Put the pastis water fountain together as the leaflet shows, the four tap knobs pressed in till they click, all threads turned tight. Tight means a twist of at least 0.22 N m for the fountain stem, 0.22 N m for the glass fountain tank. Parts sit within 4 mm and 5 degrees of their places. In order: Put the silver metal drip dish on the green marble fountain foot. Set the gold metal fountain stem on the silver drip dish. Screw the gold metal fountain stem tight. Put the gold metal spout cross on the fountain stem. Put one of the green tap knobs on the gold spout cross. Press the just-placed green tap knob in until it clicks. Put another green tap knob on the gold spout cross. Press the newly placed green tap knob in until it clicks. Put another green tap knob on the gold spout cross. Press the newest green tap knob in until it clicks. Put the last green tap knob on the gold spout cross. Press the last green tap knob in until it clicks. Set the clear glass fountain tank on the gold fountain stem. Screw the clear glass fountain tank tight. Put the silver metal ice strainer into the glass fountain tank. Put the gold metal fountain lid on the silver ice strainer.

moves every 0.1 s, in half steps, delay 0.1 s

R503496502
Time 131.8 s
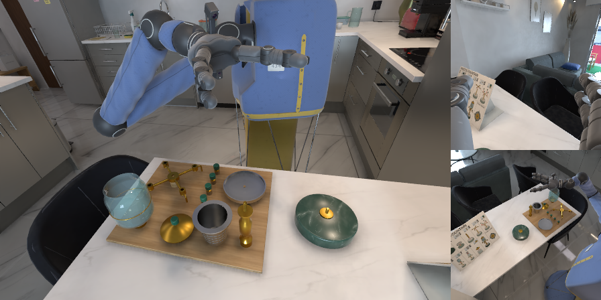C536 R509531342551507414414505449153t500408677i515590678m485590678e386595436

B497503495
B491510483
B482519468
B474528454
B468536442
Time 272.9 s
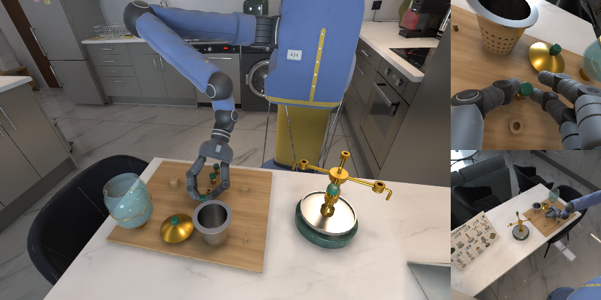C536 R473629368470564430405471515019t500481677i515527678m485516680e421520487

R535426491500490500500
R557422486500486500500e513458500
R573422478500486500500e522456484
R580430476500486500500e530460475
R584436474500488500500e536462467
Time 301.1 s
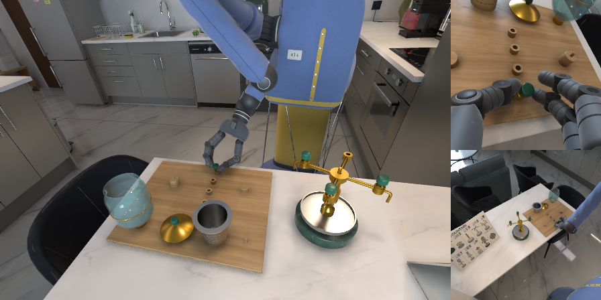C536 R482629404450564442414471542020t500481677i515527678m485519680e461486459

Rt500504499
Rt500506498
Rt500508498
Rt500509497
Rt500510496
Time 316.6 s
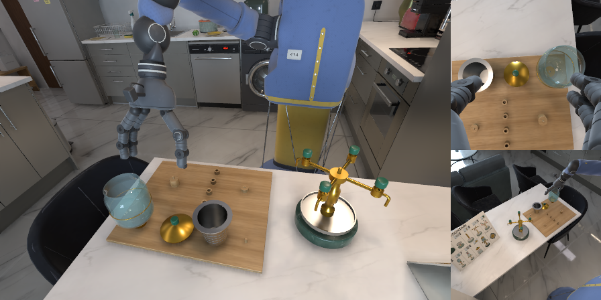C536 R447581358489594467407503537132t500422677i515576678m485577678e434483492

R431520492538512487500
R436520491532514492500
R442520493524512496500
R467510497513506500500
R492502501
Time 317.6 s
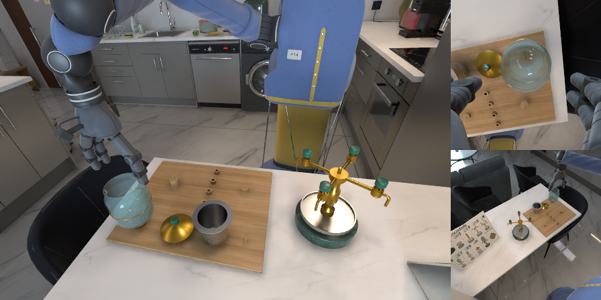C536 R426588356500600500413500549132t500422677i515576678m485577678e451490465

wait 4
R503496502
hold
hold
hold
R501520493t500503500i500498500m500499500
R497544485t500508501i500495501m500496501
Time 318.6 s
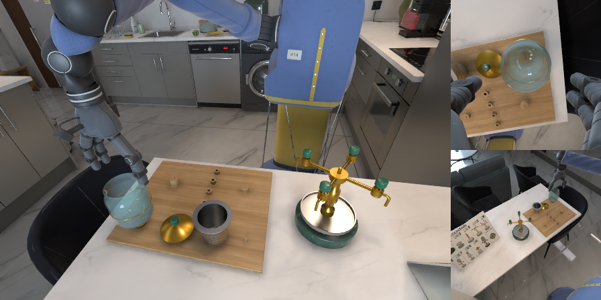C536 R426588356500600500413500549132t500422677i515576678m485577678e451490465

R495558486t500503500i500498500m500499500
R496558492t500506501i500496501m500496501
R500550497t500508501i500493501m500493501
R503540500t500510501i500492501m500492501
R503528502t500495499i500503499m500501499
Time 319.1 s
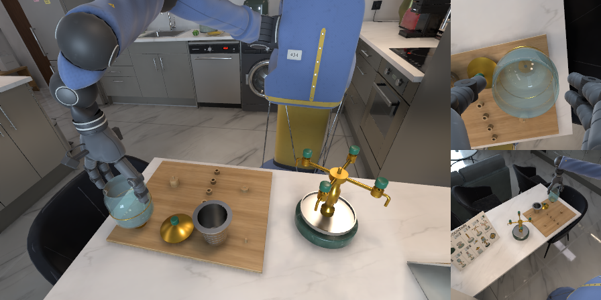C536 R425603353500600500413500549119t500430678i515571679m485572679e450499461

R504518501
R504508501500500500500t500491499i500506499
R503502502
hold
hold
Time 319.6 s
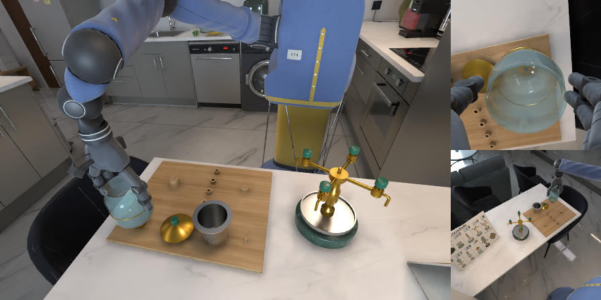C536 R425608353500600500413500549126t500425677i515573678m485573678e449502461

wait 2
Rt500505500i500496500m500496500
Rt500513500i500488500m500488500
Ri500488500m500488500
Ri500488500m500488500
Rt500502500i500495500m500495500
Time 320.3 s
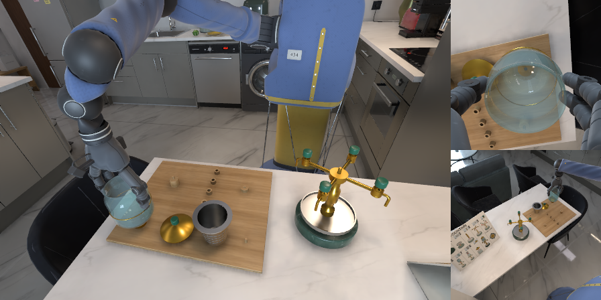C536 R425608353500600500413500549105t500435677i515563678m485563678e449502461

Rt500495500i500498500m500498500
Rt500503501i500494501m500494501
Rt500511501i500490501m500490501
R504494501t500514501i500488500m500488500
R504476501t500517499i500484499m500484499
R512452501500496500500m500484499e521480493
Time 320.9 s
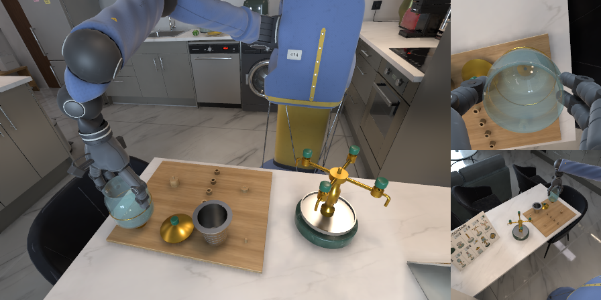C536 R425608353500600500413500549102t500435677i515559678m485559678e449502461

R540434501500486500500t500517499i500484499m500484499
R573430501500476500500
R588430500500474500500
R588430500500478500500
R590432502500482500500
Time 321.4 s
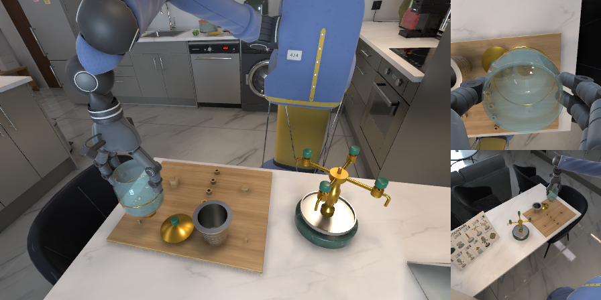C536 R437594353500600500407500536101t500435677i515558678m485558678e454490462

R593436501501484498500
R594438500501484498500
R594438500500486500500e546456493
R597440499500486500500e555448495
R597440502501486498500e553456493
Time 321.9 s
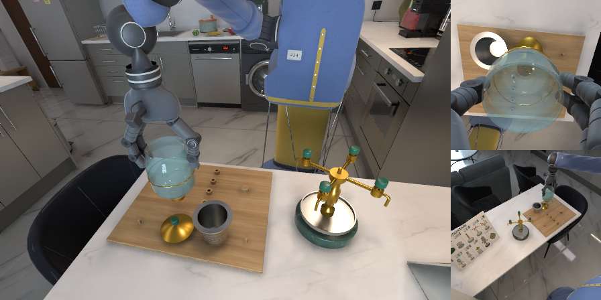C536 R461578352499600500402499521101t500435677i515558678m485558678e463477464

R597444502501486498500e549468490
R596446501501488498500e547474488
R600448499501488498500e550476488
R600450499500486500500e553474488
R601450500500486500500e566462493
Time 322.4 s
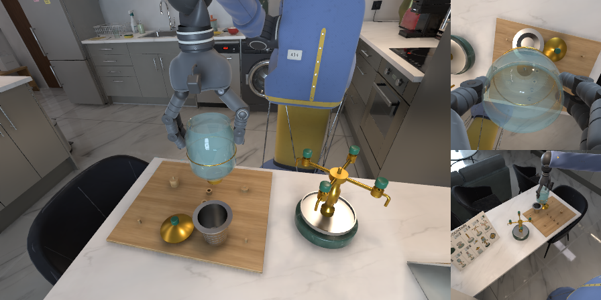C536 R487564352500600500400500508101t500434677i515558678m485558678e476466463

R603454501501486498500e571462494
R606458501501486498500e564474489
R604462500500486500500e557484486
R604466500500488500500e555490485
R606472501500486500500e556492483
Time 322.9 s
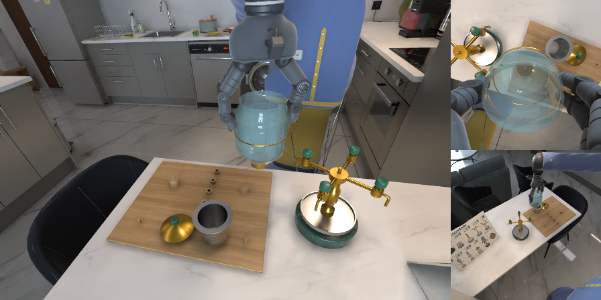C536 R515554351499600500400499495101t500434677i515558678m485558678e492456462

R608478501501484498500e559494483
R611484500500484497500e559498480
R610494499498484499500e556504477
R604504500500484500500e552508475
R590514502500486500500e544512476
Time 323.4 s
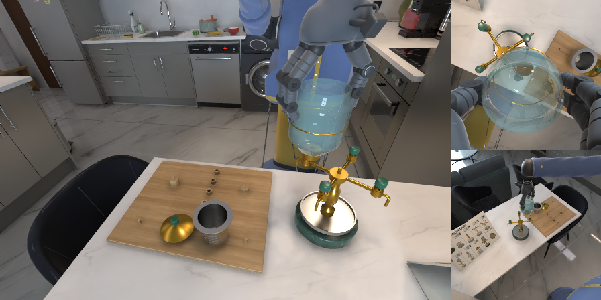C536 R544550351500600500402500480101t500434677i515558678m485558678e508454458

R570516501501490498500e532514479
R539508502500494497500e517512485
R514498501e505506494
Re501504496
R500494503500500500500
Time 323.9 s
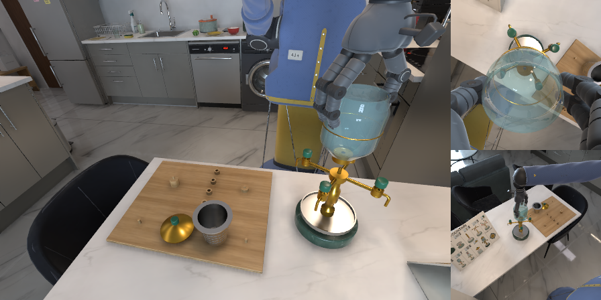C536 R559554350500600500404500473101t500434677i515558678m485558678e515455455

hold
hold
hold
R502502491
R499508484501502498500
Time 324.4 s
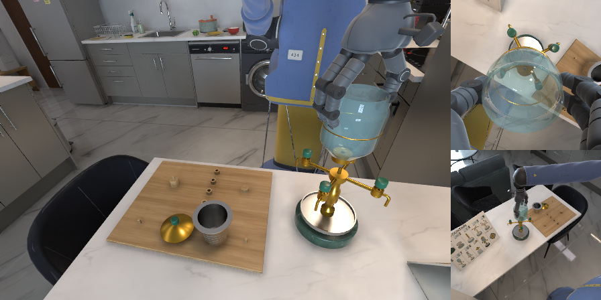C536 R559554351500600500404500472101t500434677i515558678m485558678e515455455

R501512488
R502510497500500500500
R503504502
hold
hold
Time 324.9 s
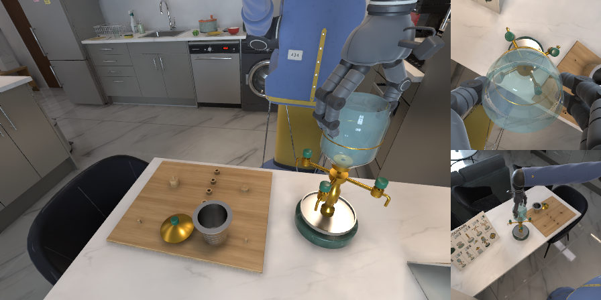C536 R558557348501600501404501473101t500434677i515558678m485558678e515458453

hold
hold
hold
R502496501
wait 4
R503496500
R504498498
R504500501
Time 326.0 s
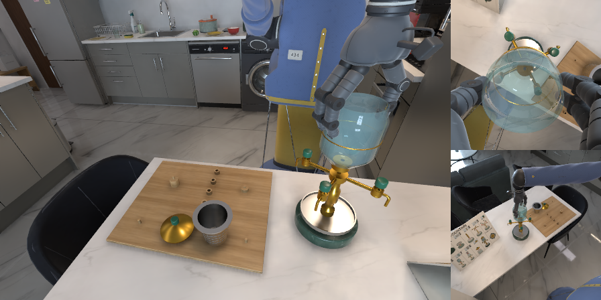C536 R558557348501600501404501473101t500434677i515558678m485558678e515458453

R503500502
R502500501
R502502501
R503504502
R503504502
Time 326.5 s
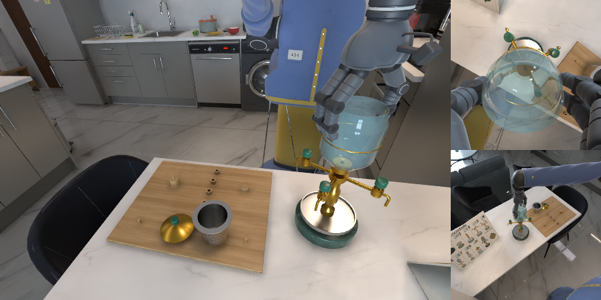C536 R558559348501600501404501473101t500434677i515558678m485558678e515459452

R503502502
R503500502
R503500502
R504494501
hold
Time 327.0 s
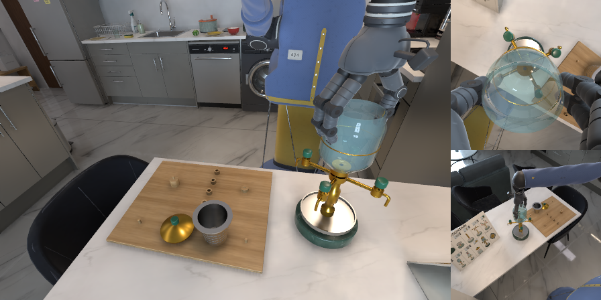C536 R558561348501600501404501473101t500434676i515558678m485558678e514460452

hold
hold
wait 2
R504494501499544502500
R506494502499588502500
R507494501500604500500
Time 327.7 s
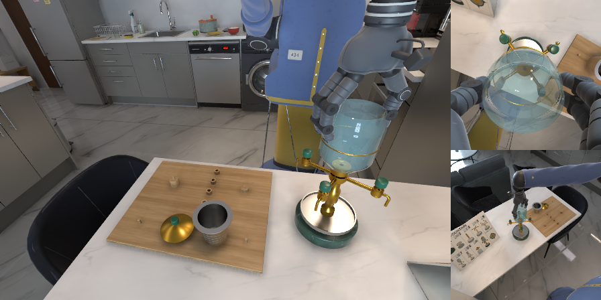C536 R558561348501600500400501495101t500435676i515558678m485558678e513461451

R507494501499604502500
R509494502499604502500
R510494500499602502500
R507494501500600500500
R507496501500598500500
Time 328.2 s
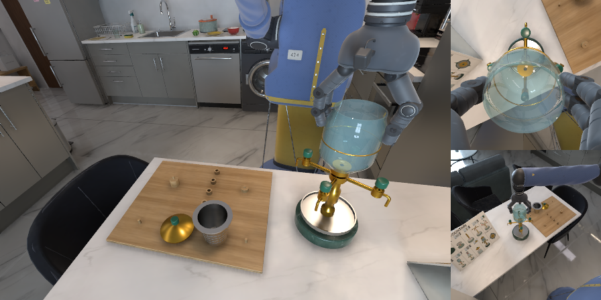C536 R559561348500600500439500579101t500435676i515559678m485558678e507469446

R506496499500596500500e503518487
R506494499500596500500e509508492
R506494499500596500500e509504495
R504496498500596500500e506504495
R504496498500596500500e506504495
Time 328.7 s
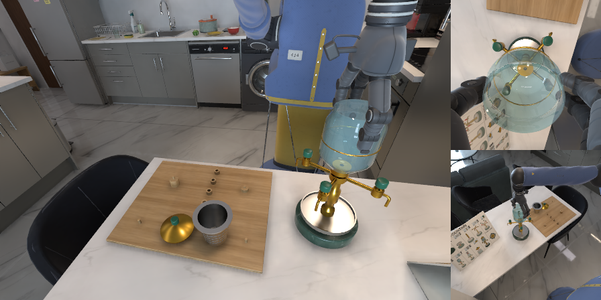C536 R559561348500600500524500597101t500435676i515559678m485559678e505473444

R503494500500596500500e506504495
R503496500500596500500e506504495
R503496500500598500500e506504495
R501494498500598500500e506504495
R501494498500596500500e505506494
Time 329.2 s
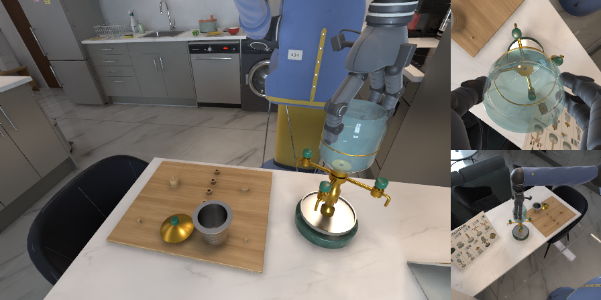C536 R559561349500600500591500541101t500435676i515559678m485559678e505473444

R501494498500596500500e504506495
R500494500500596500500e505504496
R500494500500596500500e504504498
R500494500500596500500e502504497
R500494503500596500500e502504497
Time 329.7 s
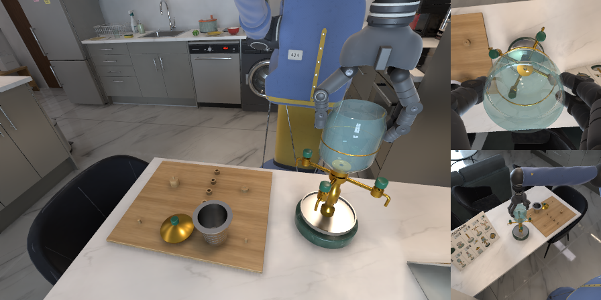C536 R559561348500600500589500454101t500435676i515559678m485559678e506473444

R500494503499598502500e501504498
R500494503499598502500e501504498
R502494504498596499500e500504497
R502494504498596499500e501504498
R502494504500596500500e502504497
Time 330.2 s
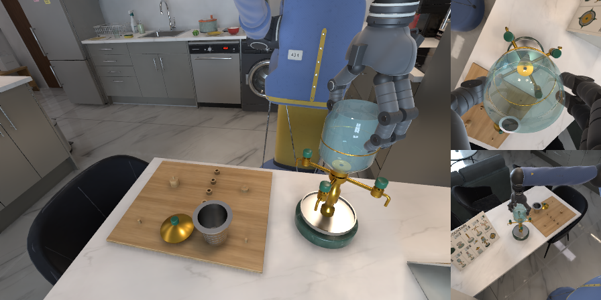C536 R559561348500600500519500402101t500435676i515559678m485559678e505473444

R504494505500596500500e501504496
R504494505500574500500e501502498
R504494505500540500500e506498502
R504494505499516502500
hold
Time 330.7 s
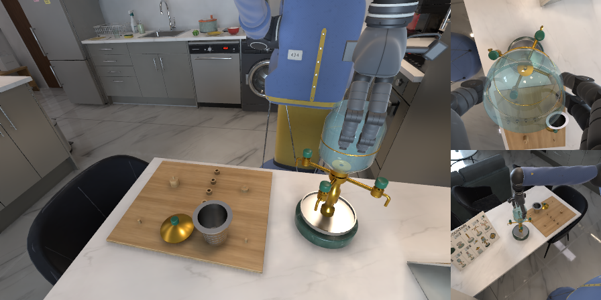C536 R559561348500600500457500410101t500435676i515559678m485559678e506472444

hold
R502494501
hold
hold
hold
hold
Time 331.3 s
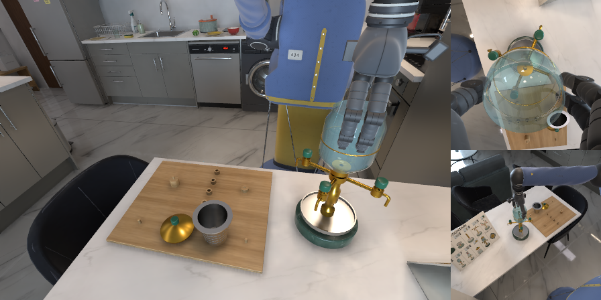C536 R559561348500600500456500410101t500435676i515559678m485558678e506472444

R503494502500500500500
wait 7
R503498502t500513501i500488500m500488500
R505498504t500504500i500496500m500496500
R505498506t500499500i500501500m500501500e506494502
Rt500498500i500502500m500502500e505492504
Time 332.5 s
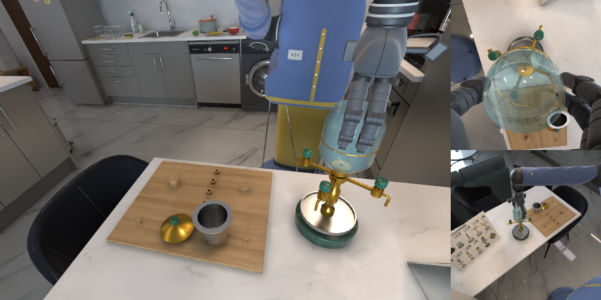C536 R559561348500600501456501410102t500435676i515559678m485559678e506472444

Rt500496500i500502500m500502500
Rt500495500i500503500m500503500
Ri500506500m500506500
Rt500498500i500506500m500506500
Rt500501500i500503500m500504500
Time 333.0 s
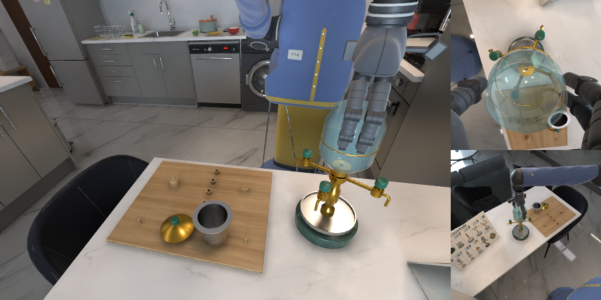C536 R559561348500600500456500410112t500430677i515565678m485565678e506470445

Rt500501500m500501500
hold
Rm500499500
R504496501500494500500
R503496502500458500500
R502498501500418500500e515482509
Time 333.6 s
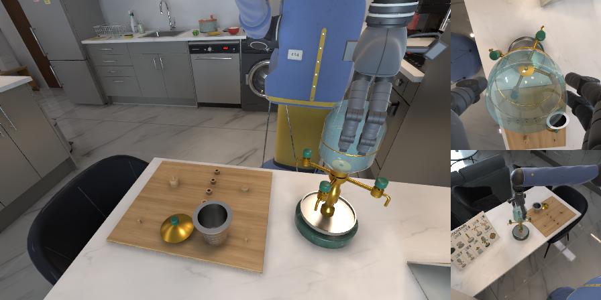C536 R559561348500600500462501408115t500431676i515568678m485568678e506470445

R502498501500400500500
R503498502500396500500e522474514
R502498501500396500500
R502498501500398500500e525474517
R502498501500398500500
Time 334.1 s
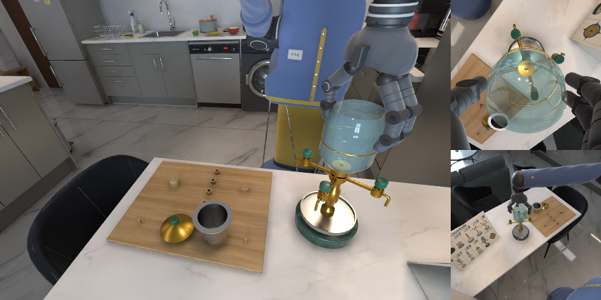C536 R559561348500600500552500415115t500431676i515568678m485568678e511463449

R502496501500398500500
R503496500498398499500e529472518
R503496500498396499500
R503498502500396500500
R502498501500398500500
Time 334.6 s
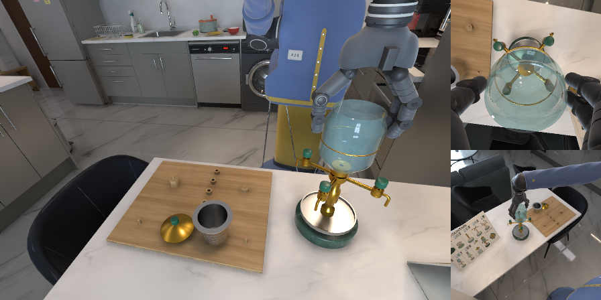C536 R559561348500600500600500495115t500431676i515568678m485568678e519454455

R502498501500398500500e533476516
R502498501500398500500
R504496501498398499500
R502498501498398499500
R502496501500398500500e539484515
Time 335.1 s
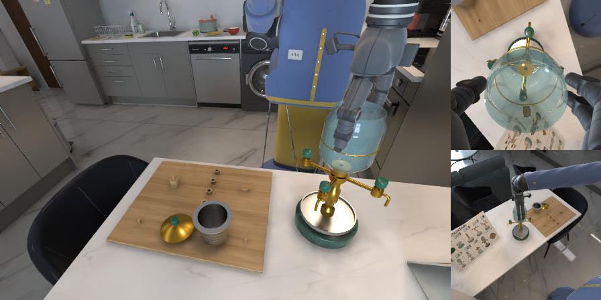C536 R559561348500600500560500580115t500431676i515568678m485568678e528447460

R502498501500398500500
R503496502498402499500
R503498502498404499500
R502498501500406500500e513500500
R502498501500408500500e498506493
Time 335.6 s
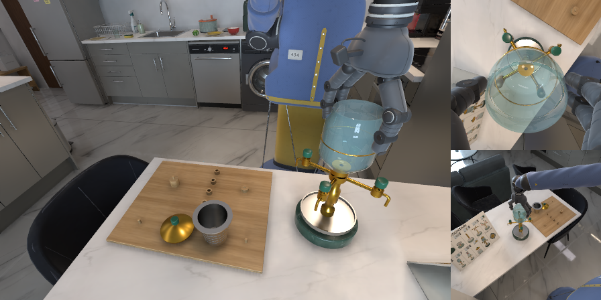C536 R559561348500600500471500596115t500431676i515568678m485568678e538443465

R502498501500408500500e495506494
R502498501500406500500e498506493
R503496502500406500500e498506493
R503496502500408500500e498506493
R503498502500408500500e499506494
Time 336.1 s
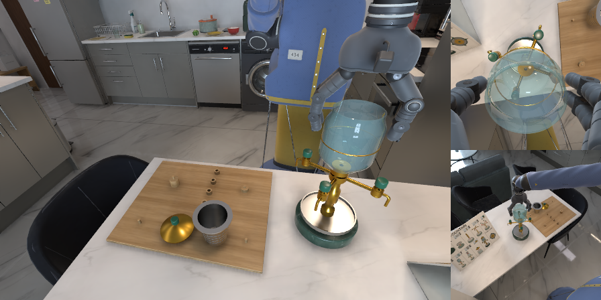C536 R559561348500600500407500538115t500431676i515568678m485568678e538443465

R502498501500406500500e501506493
R502498501500406500500e499506492
R502496501500406500500e499506492
R503498502500408500500e499506492
R503498502500408500500e501506493
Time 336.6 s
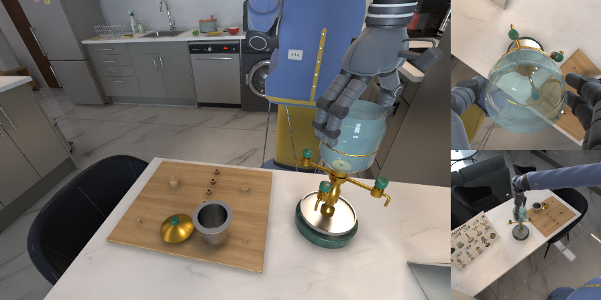C536 R559561348500600500412500452115t500431676i515568678m485568678e538443465

R503498502500406500500e501508493
R502496501500430500500e499508492
R502496501500470500500
hold
hold
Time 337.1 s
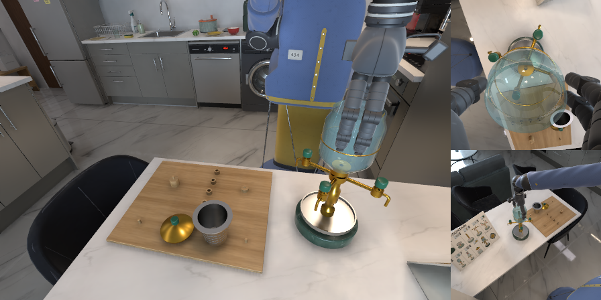C536 R559561348500600500452500412115t500431676i515568678m485568678e538442465

Rt500501500i500499500m500499500
Rt500509500i500490500m500490500
Rt500512500i500487500m500487500
Ri500489500
Rt500497500i500499500m500499500
Rt500504501i500495501m500495501
Rt500511501i500490501m500490501
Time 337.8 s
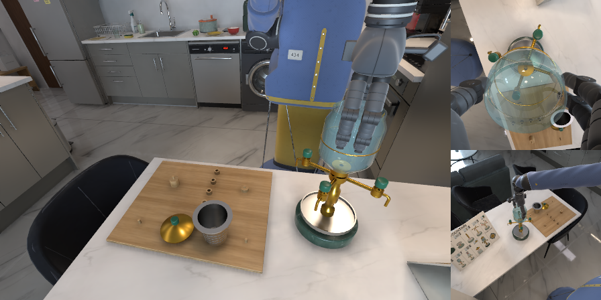C536 R559561348500600500452500412104t500435676i515561678m485561678e538443465

Rt500516500i500487500m500487500
Rt500515500
R503498502500528500500t500517500i500485500m500485500
R503498502500572500500
R503498502500602500500
R503498502499610502500
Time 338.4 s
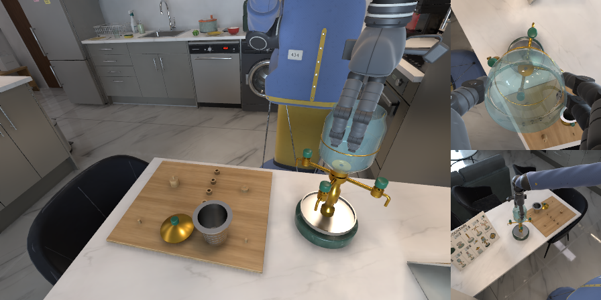C536 R559561348501600500432500427101t500437677i515560678m485560678e535443464

R504498501499610502500
R506498502500612500500
R506498502500612500500
R504498501502610501500
R504498501502610501500
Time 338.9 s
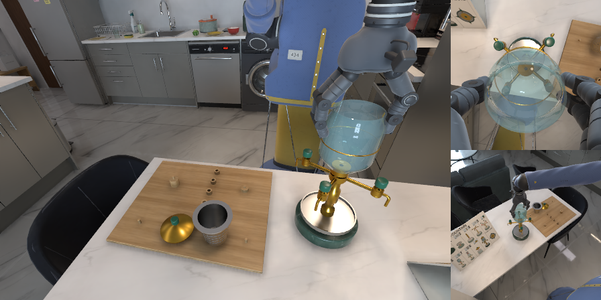C536 R559561348501600500402501522101t500437677i515560678m485560678e524449459

R506498499500610500500
R504498501500610500500
R504498501500610500500
R506498499500608503500
R506498499502606501500
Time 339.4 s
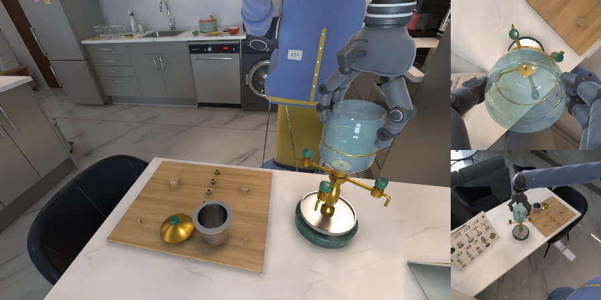C536 R559561348501600500469500595101t500437677i515560678m485560678e514458453

R506498499500604500500
R504498501500604500500
R503498500500604500500
R503498500500602500500e490530480
R504498501500600500500
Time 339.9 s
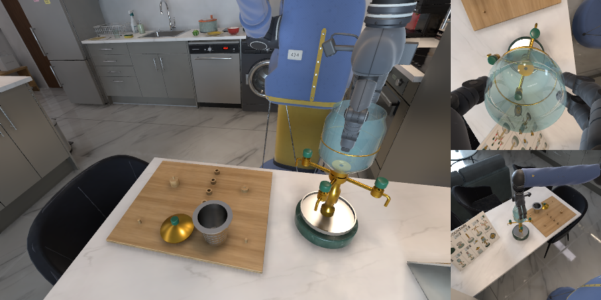C536 R559561348501600500563500578101t500437677i515560678m485560678e507468447

R504498501500598500500
R503498500500596500500e499522484
R503498500502596501500e507512491
R504498501500596500500e508506493
R504498501500596500500e504504495
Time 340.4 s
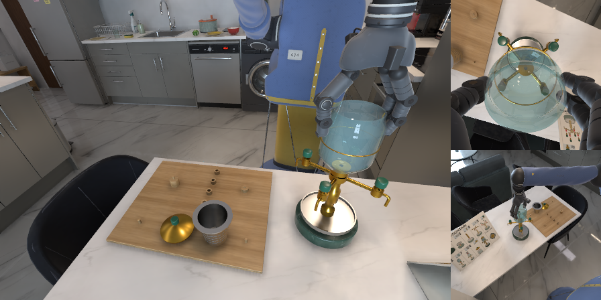C536 R559561348500600500600500497101t500437677i515560678m485560678e505473444

R502498501500594500500e504504495
R502498501500594500500e504506495
R503498502500596500500e504506495
R503498502500596500500e504506495
R503498502500594500500e504504495
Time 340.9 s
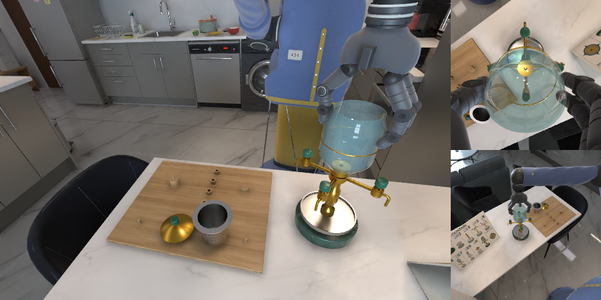C536 R559561348500600500559500419101t500437677i515560678m485559678e505473444

R503498502500594500500e504504495
R504498501499596502500e505506494
R504498501499596502500e506506495
R506498502500576500500e504506495
R506498502500538500500
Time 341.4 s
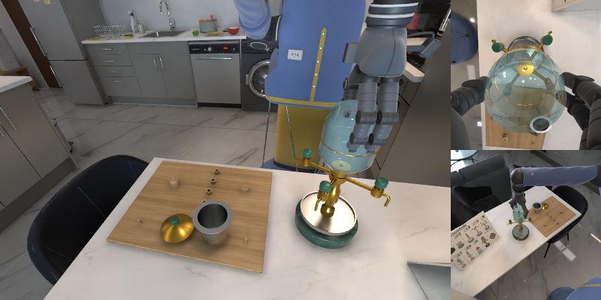C536 R559561348500600500473500404101t500437677i515560678m485559678e505473444

R504498501500510500500
hold
hold
Rt500510500i500492500m500492500
Rt500501500i500499500m500499500e508494503
Rt500499500i500501500m500501500e509492505
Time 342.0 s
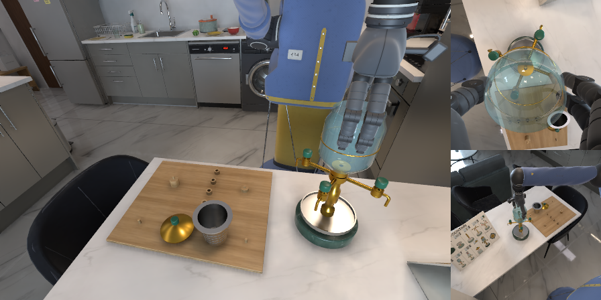C536 R559561348500600500456500410101t500436677i515560678m485560678e505473444

Rt500498500i500503500m500503500
Rt500497500i500504500m500504500
Rt500494500i500506500m500506500
Rt500496500m500505500
Rt500498500
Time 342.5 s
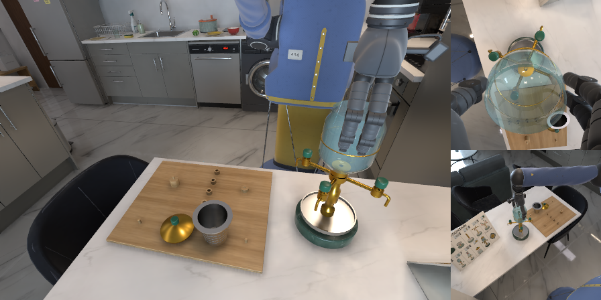C536 R559562348500600500457500410113t500431677i515566678m485565678e506471444

Rt500501500
R503498502
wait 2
R503498502500480500500
R502498501500440500500
R502498501500410500500e519478512
